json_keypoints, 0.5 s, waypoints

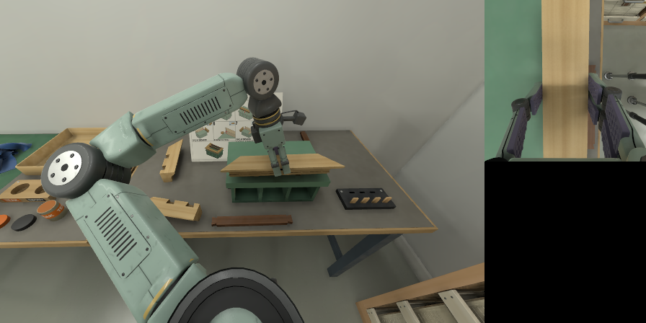R 588 -146 1008, -1 -33 -94, -100 5 0, 57. Base. Camera 238 -7 1350, 72 -6 -69, -8 -100 0
{"arm": {"points": [589.6, -106.6, 1121.3, 626.7, -148.3, 1008.2, 549.5, -144.2, 1007.8]}, "base": [0.0, 0.0, 0.000]}

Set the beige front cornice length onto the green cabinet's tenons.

{"arm": {"points": [589.8, -108.3, 1120.1, 621.4, -148.6, 1006.5, 553.8, -144.2, 1006.3]}, "base": [0.3, -0.1, 0.000]}
